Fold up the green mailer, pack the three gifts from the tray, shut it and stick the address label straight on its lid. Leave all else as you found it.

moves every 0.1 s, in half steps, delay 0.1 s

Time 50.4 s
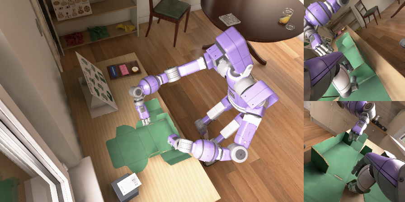C553 R498826453505600502540500408027t515526624i521568625m504568625r488569621e543776511 L545833412495600498543501410000t517463605i519449607m506455563r490458556e627793382

R494500491t501513497i500493498m500496499r500497500
Rt500502500i500498500m500498500
Rt501508498i500495499m500497499
Rt502517494i499490497m500494498
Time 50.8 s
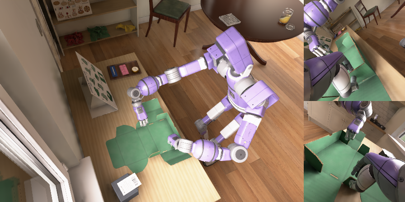C553 R497826452505600502539500408015t516534623i521563624m504565625r488566621e543774509 L545833412495600498543501410000t517463605i519449607m506455563r490458556e627793382

Rt502521492i499488496m500493498r500495500
Rt502520492i500488496m500493498r500494500
R501500498t502517492i500487495m500495498
R504504500499502506500t502517491i499485494m500494498r500497500
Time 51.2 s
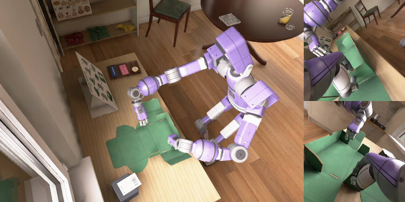C553 R497826452505600502539500408000t517545620i521558623m504559623r488561621e543774509 L545833411495600498543501410000t517463605i519449607m506455563r490458556e627793382

R511506505495502511500t502518491i499484494m500493498r500497500
R518506509492500521500r500496500
R521506511489500526500t503519491i500483494m501493498r500495498
R521506511489500526500t503520490i499483493m501492497r501495498
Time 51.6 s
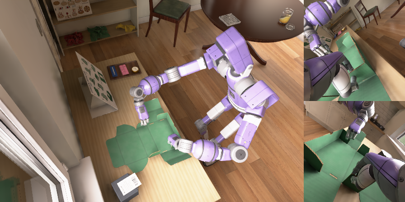C553 R499826452494600498539500408000t516545620i521557624m504558623r487558622e545784523 L545833412495600498543501410000t517463605i519449607m506455563r490458556e627793382

R518508509491500522500t503521490i499483493r501495498
R516510508492500521500e513524551
R514510508493500519500
R515512510493500519500
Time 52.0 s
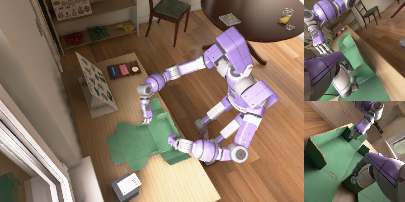C553 R501826453479597491538500408000t516545621i521556624m504557624r488557622e547789531 L545833412495600498543501410000t517463605i519449607m506455563r490458556e627793382

R516514508493498519500 Lt504482491i504517487r500499500
R518514509493498519500
R517516511494500517500
R521518511495500511500
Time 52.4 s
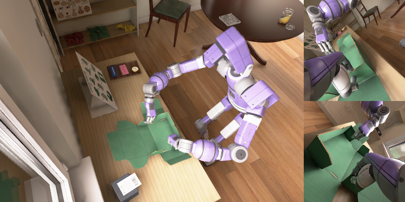C553 R504826454466593485539500408000t516545621i521556624m504557624r488557622e551793540 L545833412495600498543501410000t517463605i519449607m506455563r490457556e627793382

R523522512500500504500
R525526513
R525532513t504522489i499482492m500492497r500498499
R525536513
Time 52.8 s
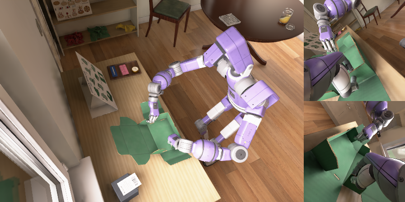C553 R508827456460590483539499408000t516545621i520556624m504557623r488557621e554796546 L545833411495600498543501410000t517463605i519449607m506455563r490457556e627793382

R520540513
R516542512
R513544510
R508544510t505520489i502480491r500499500
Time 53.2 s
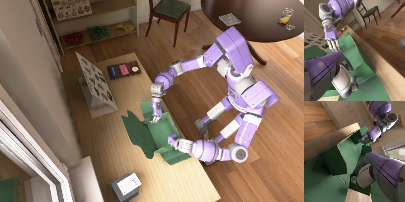C553 R513831458460590482539499408000t516546620i518557624m504557624r488556621e557798549 L545833411495600498543501410000t517463605i519449607m506455563r490457556e627793382

R502540508
R497530505
hold
Rt502520490
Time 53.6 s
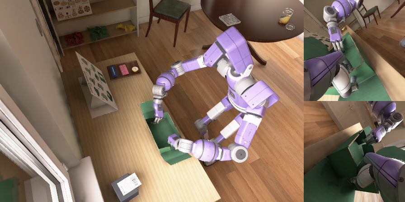C553 R515835459461590483539499408000t517546620i516557624m504556624r488556621e558799550 L545833412495600498543501410000t517463605i519449607m506455563r490457556e627793382

Rt502519490r500497499
R493514503502502501500
R497520505498502511500
R501526510493504519500
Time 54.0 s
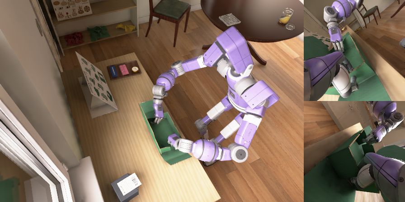C553 R515836458460590482539500408000t517546620i516557624m504556624r488555621e559800551 L545833412495600498543501410000t517463605i519449607m506455563r490457556e627793382

R503528511490504527500t501520490i503479490
R503526507489502529500
R502524504488502530500i501480491
R505526503489502529500i498483492 Lt504486493i503514490
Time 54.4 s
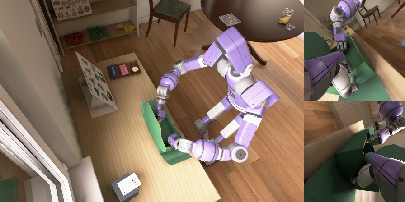C553 R515838459443579475538499408000t518544621i523556624m504556624r487555621e566803558 L545833412495600498543501410000t517463605i519449607m506455563r490457556e627793382

R504526505496502518500t501523488i497485494m500494497r501497499 Lt501495498i501505497
Lt500501500i500499500
hold
Lt500502500i499498500
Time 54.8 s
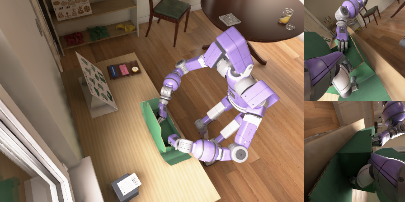C553 R516837459436572473537499407000t519544621i523555624m504555624r488555621e568805559 L546834411495600498543501410000t517464605i520449607m506455562r490457556e627793382

Lt500503501i499497500
Lt500506500i499493500m500500502r500501501
Lt500510501i499488501m500500506r500501505
Lt500506500m500501511r500503506
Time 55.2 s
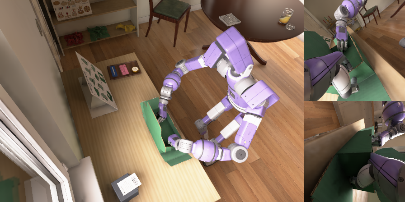C553 R516837459436572474537499407000t519544621i523556624m504555624r488555621e568805559 L546834411495600498543500410005t517469606i519443607m506455562r490457557e627793382

Lt500501500i499494500m500501510r500502507
L503506499t501497500m500502512r500501505
L503478499m500501512
L503442499m500500512
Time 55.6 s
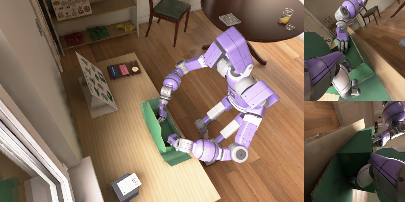C553 R516837459436572474537499407000t519544621i523556624m504555624r488555621e568805559 L546833412495600498543501410011t517472606i517435608m506457568r490460564e627793382

L500414500m499497506r500500501
L497412501m500498498
L497444501m500499496
hold
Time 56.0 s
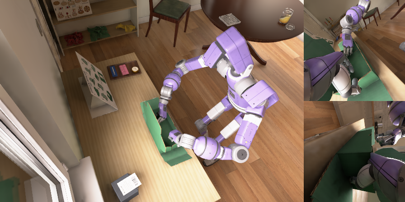C553 R516837459436572474537499407000t519544621i523556624m504555624r488555621e568805559 L546816412495600498543500410010t518471606i517435608m506456577r490460566e625787379

Lm500501498
hold
hold
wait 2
L499502502
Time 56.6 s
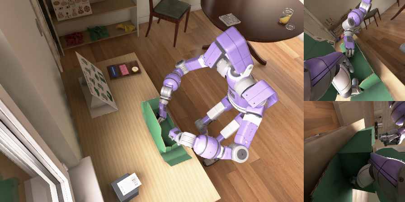C553 R516837459436572474537499407000t519544621i523556624m504555624r488555621e568805559 L546816412496600498543500410010t518471606i517435607m506457574r490460566e625787379

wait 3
Lt500501502i500499503m500500501
Lt500507509i499491511m499499511r500501505
Lt500519517i498477517m498490532r499500524
Lt499532515i502468513m498462546r498474550
Lt498531507i504472504m498441536r498446549
